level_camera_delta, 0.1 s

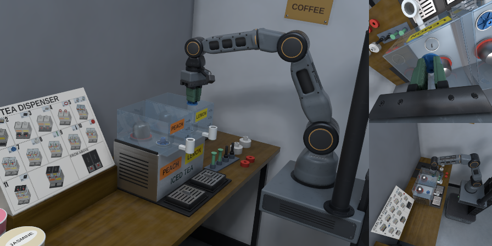R 57 396 1428, 1 100 0, -74 1 -68, 15. Base. Camera 733, 2 33 94, 100 -6 0

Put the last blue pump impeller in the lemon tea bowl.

R498550502500500500485 B500500500
